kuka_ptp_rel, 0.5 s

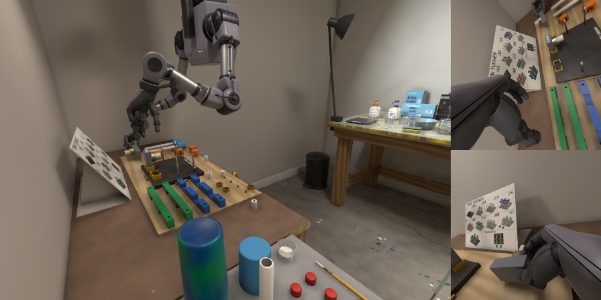R joints -1 25 70 98 -52 -32, 426 -276 87, 1 80 -60, 100 4 6, 22, tips 14 28 124, 22 65 125, 5 65 125, -12 41 58, -27 38 53. L joints 9 20 119 31 -103 -49, 450 342 298, 4 37 -93, -52 80 30, 65, tips 15 -7 125, 24 -86 125, 5 -87 125, -11 -40 66, -27 -37 60. Torso joints 796. Base. Camera 608 1114 466, -49 -81 -32, -85 53 -5

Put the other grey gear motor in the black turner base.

R: PTP_REL {A1 -3.97, A2 -0.20, A3 14.31, A4 -16.02, A5 1.05, A6 -0.78}
R: GRIP(7.3)
R: SET_thumb({thumb_x 0.0, thumb_y -1.7, thumb_z 2.4})
R: SET_ring({ring_x -0.2, ring_y 1.0, ring_z -1.0})
R: SET_little({little_x -0.3, little_y 1.0, little_z -1.1})
L: PTP_REL {A1 0.03, A2 -0.05, A3 -0.03, A4 -0.04, A5 0.00, A6 -0.03}
L: GRIP(64.8)
